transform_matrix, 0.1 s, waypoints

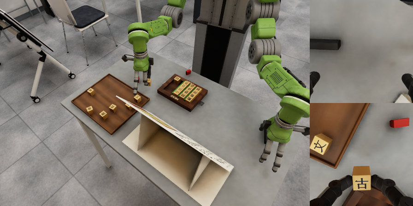R 421 -183 83, 0 -1 -100, -93 -36 1, 126, tips 18 -103 129, 18 104 128, -18 19 147, -18 -19 147. L 473 406 62, 0 -1 -100, 97 25 0, 126, tips 18 99 131, 18 -103 128, -18 -68 146, -18 68 146. Base. Camera 986 284 782, -51 -38 -77, -53 85 -6
right matrix: 0.365 -0.931 0.000 0.421 -0.931 -0.365 -0.015 -0.183 0.014 0.006 -1.000 0.083; gripper: 0.126; thumb: 0.018 -0.103 0.129; index: 0.018 0.104 0.128; middle: -0.018 0.019 0.147; ring: -0.018 -0.019 0.147
left matrix: -0.250 0.968 -0.003 0.473 0.968 0.250 -0.005 0.406 -0.004 -0.004 -1.000 0.062; gripper: 0.126; thumb: 0.018 0.099 0.131; index: 0.018 -0.103 0.128; middle: -0.018 -0.068 0.146; ring: -0.018 0.068 0.146
base: 0.000 0.000 0.000

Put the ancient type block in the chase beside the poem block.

right matrix: 0.900 -0.437 0.006 0.371 -0.437 -0.900 -0.011 -0.102 0.010 0.007 -1.000 0.081; middle: -0.018 0.012 0.145; ring: -0.018 -0.011 0.145
left matrix: -0.246 0.969 -0.004 0.473 0.969 0.246 -0.001 0.406 0.000 -0.004 -1.000 0.062; ring: -0.018 0.066 0.147
